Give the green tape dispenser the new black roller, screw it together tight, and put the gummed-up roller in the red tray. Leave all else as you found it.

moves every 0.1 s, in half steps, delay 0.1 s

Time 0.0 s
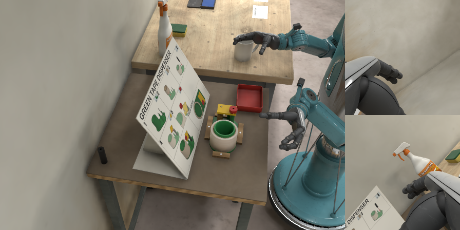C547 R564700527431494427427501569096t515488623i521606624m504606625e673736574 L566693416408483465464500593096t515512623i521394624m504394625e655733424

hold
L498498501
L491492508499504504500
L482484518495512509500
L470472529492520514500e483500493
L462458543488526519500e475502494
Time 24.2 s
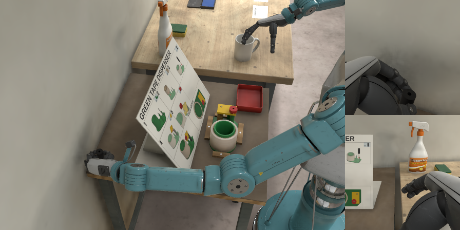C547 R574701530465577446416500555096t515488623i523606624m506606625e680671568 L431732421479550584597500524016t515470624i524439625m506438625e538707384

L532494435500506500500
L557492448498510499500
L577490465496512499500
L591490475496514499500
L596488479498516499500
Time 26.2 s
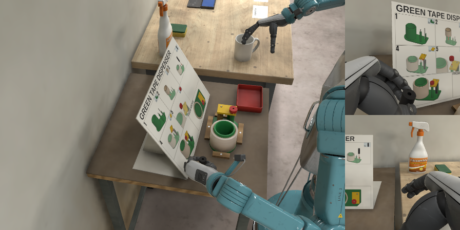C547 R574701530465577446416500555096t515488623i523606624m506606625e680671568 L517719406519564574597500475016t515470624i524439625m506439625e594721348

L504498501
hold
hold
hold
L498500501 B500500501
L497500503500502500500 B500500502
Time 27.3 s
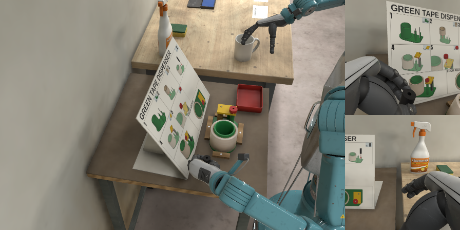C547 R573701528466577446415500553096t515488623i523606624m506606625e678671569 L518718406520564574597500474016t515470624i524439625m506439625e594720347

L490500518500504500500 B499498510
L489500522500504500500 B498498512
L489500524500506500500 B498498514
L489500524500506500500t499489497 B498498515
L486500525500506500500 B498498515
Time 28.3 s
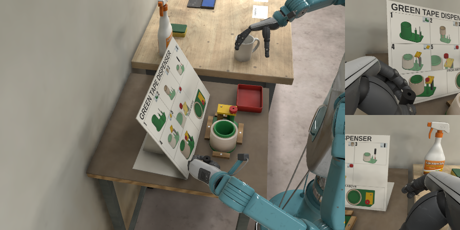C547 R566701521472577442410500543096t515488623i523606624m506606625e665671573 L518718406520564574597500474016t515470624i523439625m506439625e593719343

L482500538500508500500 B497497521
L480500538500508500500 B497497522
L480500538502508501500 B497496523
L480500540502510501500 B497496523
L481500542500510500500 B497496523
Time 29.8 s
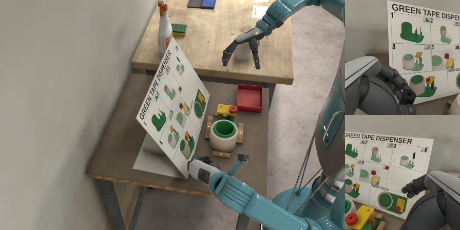C547 R554701499489577437402500518096t515488623i523606624m506606625e636671576 L517718405520564574597500474016t515470624i523439625m506439625e595717345

L481500540500510500500 B497497523
L480498538500510500500 B497497523
L480500538502508501500 B497497522
L483500537501508502500 B497496521
L483498535499508502500 B497497520
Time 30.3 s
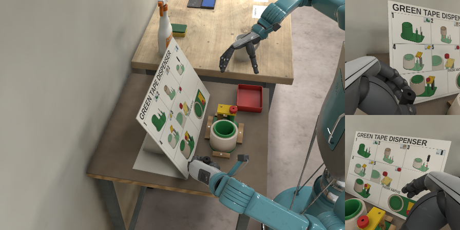C547 R551701492494577436400500509096t515488623i523606624m506606625e626671575 L518718405520564574597500474016t515470624i523439625m506439625e597716348

L482500532500506500500 B498497519
L484500531500506500500 B498497518
L485500529500506500500 B498497517
L487498529500506500500 B497498516
L488500526500506500500 B498498515
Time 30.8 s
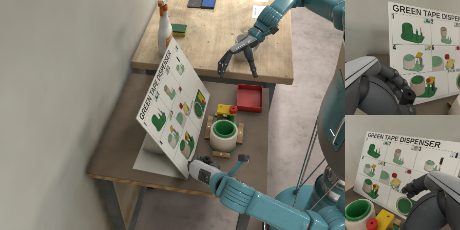C547 R550701486499577436400500502096t515488623i523606624m506606625e619671574 L518718405519564574597500475016t515470624i523439625m506439625e598715350

L487500521500506500500 B498498514
L487500521500506500500 B498498513
L490500520 B498498511
L493498517500504500500 B499498510
L493500515 B499499508
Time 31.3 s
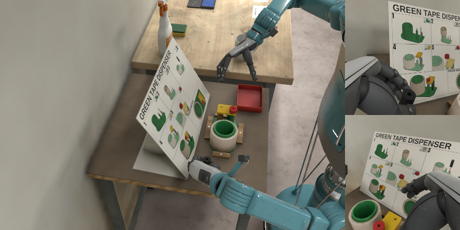C547 R549701482502577436400500497096t515488623i523606624m506606625e614671573 L518718405519564574597500475016t515470624i523439625m506439625e599713352

L492502512500502500500m500508496 B499499507
L495500509500502500500 B499499506
L498498508 B499499505
L498500506
hold
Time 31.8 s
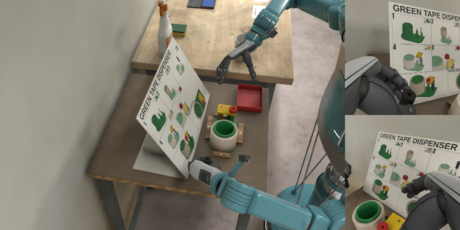C547 R548701480503577436400500495096t515488623i523606624m506606625e612671573 L518718405519564574597500475016t515470624i523439625m506439624e599713353

hold
L510502503
L523504507502502501500
L544508513504504499500
L563512519507504498500
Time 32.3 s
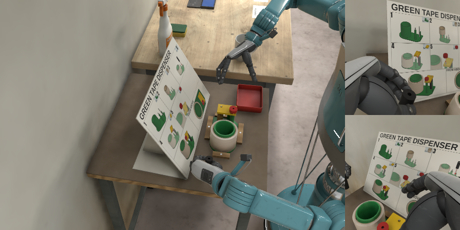C547 R548701480503577436400500495096t515488623i523606624m506606625e612671573 L521719406520563575597500474016t515470624i523439625m506439624e603715352

L577516523507504498500
L582518525509506498500
L584518527509506498500
L582518527509506498500
L576522525507506498500
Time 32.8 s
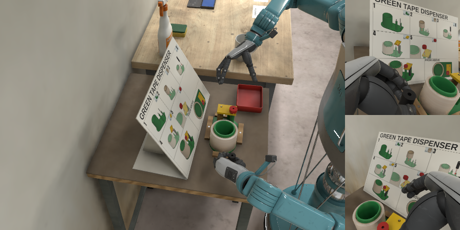C547 R548701480503577436400500495096t515488623i523606624m506606625e612671573 L542723413524558578596501470016t515470624i523439625m506439624e620724350

L565526520507504498500
L542532513
L517536505502502499500
L503534503
L500530500
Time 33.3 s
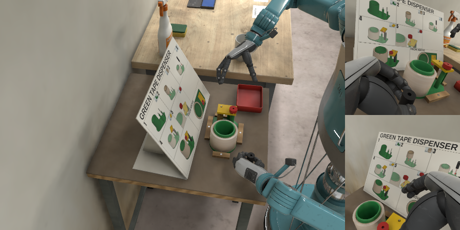C547 R548701480503577436400500495096t515488623i523606624m506606625e612671573 L554731416526554580595501468016t515470624i523439625m506439624e630728351

L500522500
L500512500
L500506500
L500502500
hold
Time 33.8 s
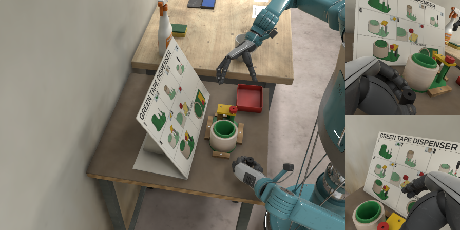C547 R548701480503577436400500495096t515488623i523606624m506606625e612671573 L554735416526554580595501468016t515470624i523439625m506439624e631728351

hold
R498506493509504498500t500505501i500491501m500494500 Lt500494499i500502500m500504499
R498510485520508498500t500510501i500486501m500489500 Lt500499500i500501500m500501500
R496514478528510498500t500512501i501487500m500488500 Lt500501500i500499500m500499500
R495518475534512498500t500513500i501489500m500488500 Lt500501500i500498500m500498500
R495520474537512496500t500512500i500488500m500488500 Lt500502500i500497500m500498500
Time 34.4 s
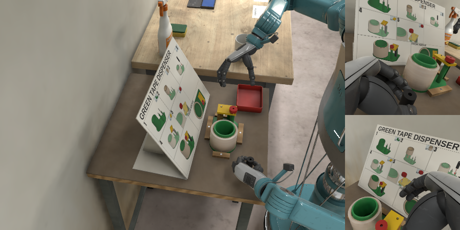C547 R548704477501585448400502501078t515499624i524590625m506594625e601673567 L554735416526554580595501468019t515472624i524438625m506438625e631728351

R495518474536514498500t500512500i500487500m500488500 Lt500502500i500497500m500497500
R495518474536514498500t500512500i500488500m500488500 Lt500508500i500491500m500491500
R495520474537514496500t500511500i500495500m500488500 Lt500510500i500488500m500488500
R494522473537514496500t500508500i500496500m500495500
R494526473536512498500t500502500m500496500e443490420
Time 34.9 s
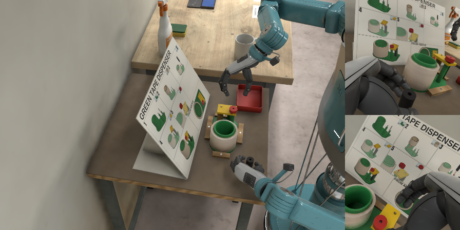C547 R546709471499598478401502514042t515518624i524575625m506575625e582672548 L554735417527554580595501468039t515480624i524427625m506427625e631728351

R496536478530510497500t500498500i500499500m500499500e457494428 L497492495
R497542482524510497500t500508498i499495499m500494498 L495482488
R497540489515506500500t500502500i500499500m500499500 L492468479
R499534496506502500500t500507499i500497499m500497499 L490456472498500501500
R500526500t500498501i500502501m500502501 L485444466491496503500
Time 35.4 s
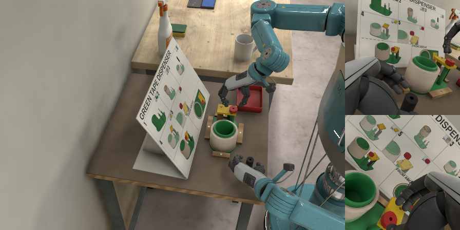C547 R545719467500600500403500522034t515522624i524571625m506571625e575674535 L553730413526555580595501468044t515483624i524424625m506424625e629726348

R502522501 L479432466484492504500
R500512500 L473428471477490506500e454466473
Ri500501500 L472428477471488506500e446462477
L473434479471488506500
L476440482473488506500
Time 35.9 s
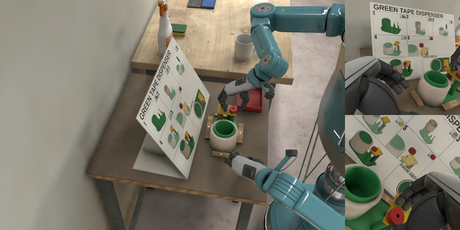C547 R545723467500600500403500522037t515521625i524573626m506573625e576675535 L546713405517570569597500476044t515483624i524424625m506424625e617717341

L483456487482492505500
L490472493489494503500
L495488496
hold
hold
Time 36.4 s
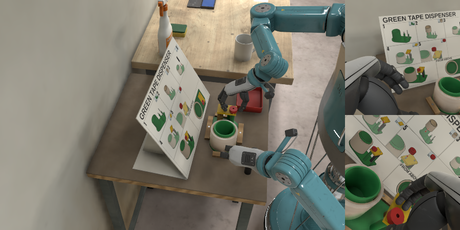C547 R545723467500600500403500522037t515521625i524573626m506573625e576675535 L542705402511579561598500482044t515483624i524424625m506424625e611712340

Li500498500
Lt500507501i500491502m500495501
Lt500517502i499482502m500485502
Lt500524499i498476499m499476501
Lt501521497i497482497m498476499
Li498490497
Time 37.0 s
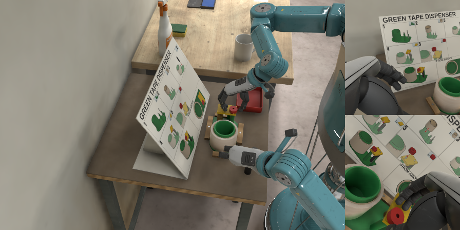C547 R545723467500600500403500522037t515521625i524573626m506573625e576675535 L542705402511578561598500482085t515503625i522401626m505404627e611712340

hold
Li500497499
hold
hold
hold
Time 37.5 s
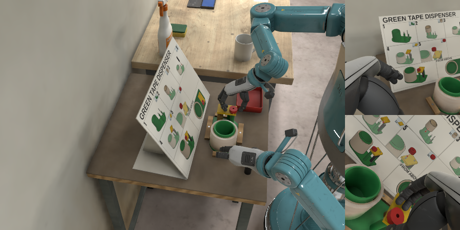C547 R545723467500600500403500522037t515521625i524573626m506573625e576675535 L542705402511578561598500482096t515512623i521395624m504394625e611712340

Rt500502500i500498500m500499500
Rt500506500i500494500m500495500
hold
Rt500506500i500494500m500495500
Rt500500499i500494500m500495500
Rt500499500i500494500m500495500
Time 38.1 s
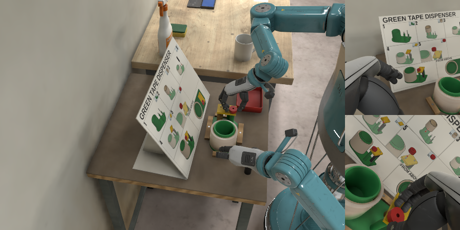C547 R545723467500600500403500522026t515526625i524566626m506567625e576675535 L543705402511578561598500482096t515512623i521394624m504394625e611712340

Ri500498500m500495500
Rt501509499i500496499m500498499
Rt502521494i499492497m500495497
Rt503530490i498487495m500490495
Rt502529489i498486494m499488494
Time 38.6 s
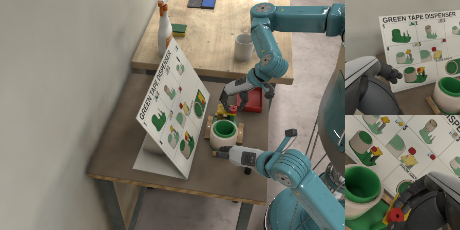C547 R545723467500600500403500522021t516527624i524563626m506564625e576675535 L542705402511578561598500482096t515512623i521394624m504394625e611712340

R500500500500482500500t502529490i497484495m499487495
R500502500500454500500
R499502502500424500500i497485495m500487495
R499502502500402500500e541478577
R499502502500394500500
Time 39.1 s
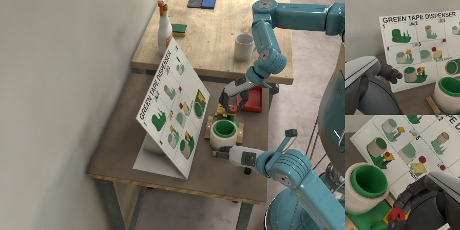C547 R545723467500600500401500483020t516528624i524563626m506564625e581673546 L543705402511578561598500482096t515512623i521394624m504394625e611712340

R501504502500394500500e535474550
R501504502500400500500e522468532
R499502502498408499500
R498502501499414498500
R498504501500414500500
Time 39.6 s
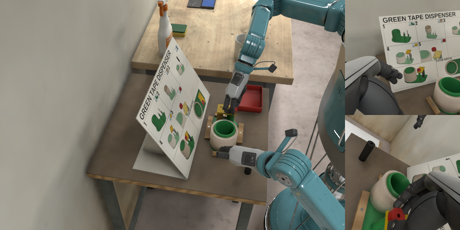C547 R546723467500600501452501412020t516528624i524563626m506564625e586667553 L543705402511578561598500482096t515512623i521394624m504394625e611712340

R498502501500410500500
R498502501498406499500
R498502499498398499500
R498504499500390500500
R498504499501386498500
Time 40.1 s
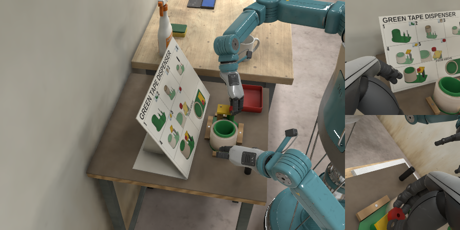C547 R546723467500600500535500406020t517528624i524563626m506564625e578672541 L543705403511579561598500482096t515512623i521394624m504394625e611712340

R498502499502384499500t500528489
R498502499502384501500e464490393
R499502498500386500500
R499502498502386501500e480470402
R501502498502388501500e484454414
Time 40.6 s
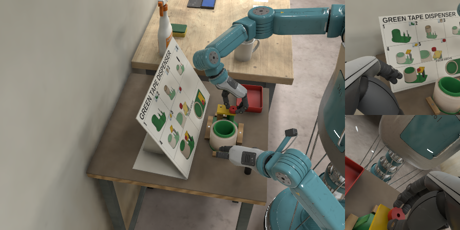C547 R546723467500600499598500482020t516528624i524563626m506564625e569669515 L543705402511579561598500482096t515512623i521394624m504394625e611712340

R501502498502404501500e492458437
R500502500502426501500e496466457
R500502500502458501500
hold
R500502500500496500500t499525491i498486495m500489495
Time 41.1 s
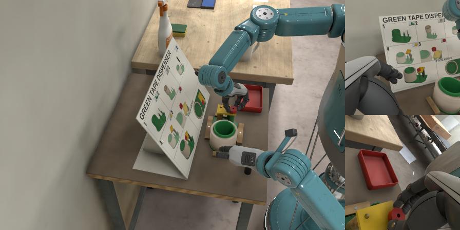C547 R545723467500600500589500545020t516528624i524563626m506564625e568662505 L543705402511578561598500482096t515512623i521394624m504394625e611712340

Rt500528490i498485495m500487495
hold
Rt500520494i498490497m500491497
R501502498500502500500t500506499i499497499m500497499
R501500498500504500500t500499500i499501500m499500500
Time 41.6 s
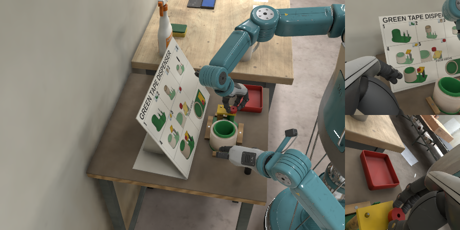C547 R545723467500600500589500546020t515528624i525562626m506564625e568662505 L543705402511578561598500482096t515512623i521394624m504394625e611712340

R500500500500506500500i500502500m500501500
R500500500500508500500t500499500i500502500m500502500
R500500500500518500500t500498500i500502500m500502500
R500498500500538500500t501495500i500507500m500506500
R500500500500570500500t501494500i499508500m500507500e502502536
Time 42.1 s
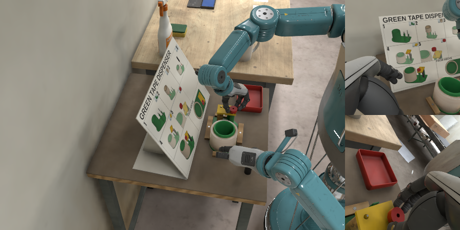C547 R545722467500600500594500535027t515525625i525566626m506567626e568663507 L542705402511578561598500482096t515512623i521394624m504394625e611712340

R500500500500598500500t500497500i499506500m500504500
R499500502500610500500
R499500502498614499500e520502600
R500500500498614499500
R500498500498614499500e535490605
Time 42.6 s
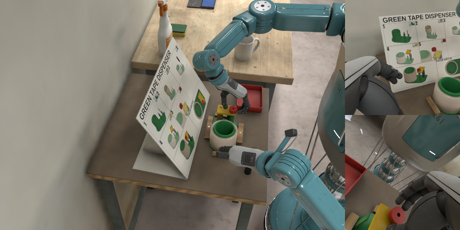C547 R545723467500600501590501457038t515520625i524573626m506573626e570664523 L542705402511578561598500482096t515512623i521394624m504394625e611712340

R500498500498614499500
R500498500498612499500e546474589
R502498501498602501500
R502498501499592502500e534442546
R501500498498580501500
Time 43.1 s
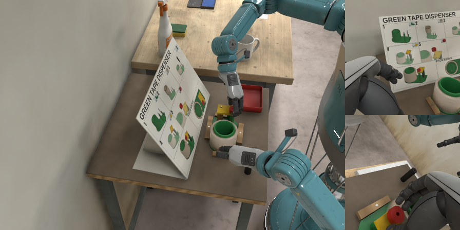C547 R545722467500600501503501400037t515521625i524573626m506573626e582655548 L543705402511578561598500482096t515512623i521394624m504394625e611712340

R501500498498566499500
R502500499498556499500e507438490 Le501500498
R502498501500552500500
R502498501500552500500
R502500501501558498500
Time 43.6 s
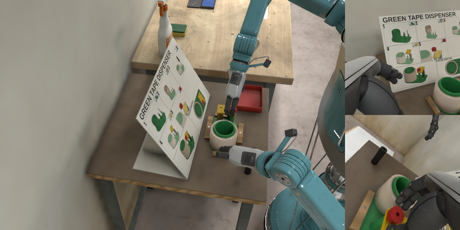C547 R546722467500600501449501414037t515521625i524573626m506573626e584641546 L543705402511578561598500482096t515512623i521394624m504394625e611712339

R500500500500564500500e494518500
R496500499499568502500
R496500499498582501500e477518474
R498500499498600499500
R499498498500610500500
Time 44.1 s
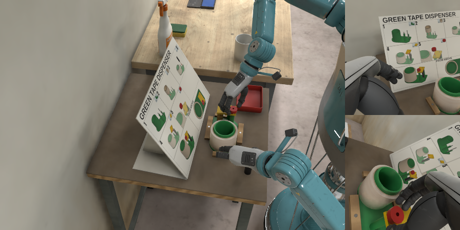C547 R545722467501600500407500463037t515521625i524573626m506573626e579645542 L543705403511578561598500482096t515512623i521394624m504394625e611712339

R501500498502614501500e455506407
R500502500502614501500
R500502500502614501500
R502504499502592501500e478520422
R502504499502560501500
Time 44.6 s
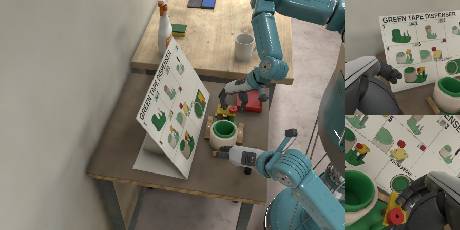C547 R545722467500600499414500552037t515521625i524573626m506573626e571649523 L543705402511578561598500482096t515512623i521394624m504394625e611712339

R502502501501532498500
hold
hold
hold
Rt500506500i500495500m500495500
Rt500507500i500493500m500494500
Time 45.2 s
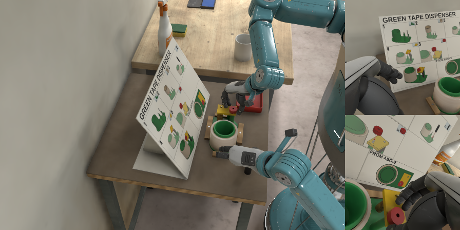C547 R545723467500600500433500574037t515521625i524573626m506572626e570651516 L542705402511578561598500482096t515512623i521394624m504394625e611712339

Rt500507500i500493500m500494500
Rt500503500i500493500m500494500
Rt500500499i500493500m500494500
R500500500i500498499m500497499
Rt501509498i499497498
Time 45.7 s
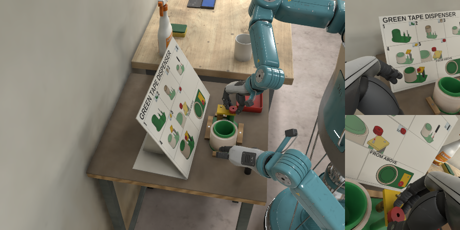C547 R545723467500600500433500574024t515525625i524563626m506563626e570651516 L542705402511578561598500482096t515512623i521394624m504394625e611712339

Rt502518496i499494498m500496498
Rt502523493i499490497m500492496
Rt502521494
R500500500500496500500i498489497m500491496
R501500498500480500500
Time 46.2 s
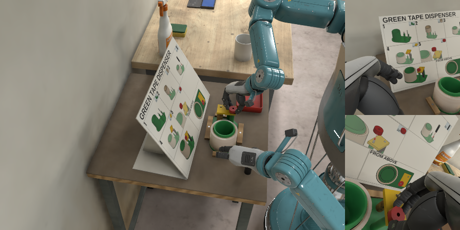C547 R546723467500600500432500573020t515528624i525564625m507564625e570651516 L542705402511578561598500482096t515512623i521394624m504394625e611712339

R501500498500458500500
R500500500500426500500e515480555
R500500500500400500500
R501500498500388500500e534480596
R502500499498386499500
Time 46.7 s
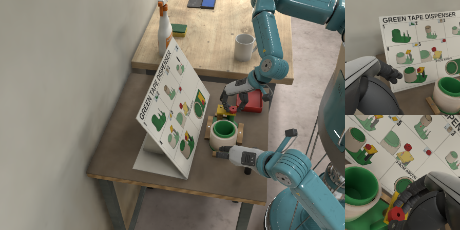C547 R545723467500600501401500512020t515528624i524564626m507564625e574647532 L543705402511578561598500482096t515512623i521394624m504394625e611712339

R502500499498386499500e545490587
R500500500500392500500
R500500500500408500500
R502500499499424498500e517464507
R502502499499432498500
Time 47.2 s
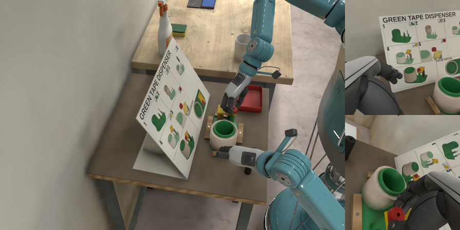C547 R546723467500600500429501430020t515528624i524564626m507564625e583642546 L542705402511578561598500482096t515512623i521394624m504394625e611712339

R500500500500442500500
R498500499499452502500
R498500499499456502500e497536516
R500500500500456500500
R500500500501454498500
